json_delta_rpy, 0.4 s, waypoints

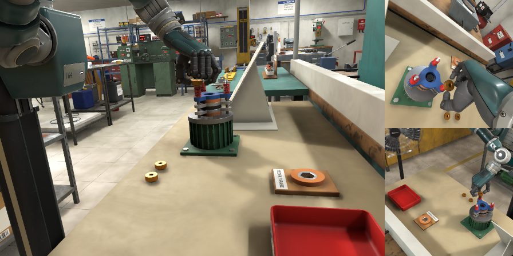R 459 -92 170, 0 0 -100, 91 -42 0, 21, tips 16 22 107, 17 71 108, 6 44 74, -10 40 66, -22 39 59. Base. Camera 484 -772 264, -6 96 -28, 100 5 -7

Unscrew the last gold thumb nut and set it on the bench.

{"arm": {"position": {"x": -2.7, "y": 2.4, "z": 0.1}, "rotation": {"roll": -0.2, "pitch": 0.0, "yaw": -48.3}, "grip": 0.14, "thumb": {"thumb_x": 1.0, "thumb_y": 5.0, "thumb_z": 0.0}, "index": {"index_x": 1.0, "index_y": -5.0, "index_z": 0.0}, "middle": {"middle_x": 0.0, "middle_y": -0.1, "middle_z": -0.7}, "ring": {"ring_x": -0.1, "ring_y": 0.2, "ring_z": -0.6}, "little": {"little_x": 0.2, "little_y": 0.3, "little_z": -0.2}}, "base": {"forward": 0.1, "left": 0.2, "turn_left": 0.0}}
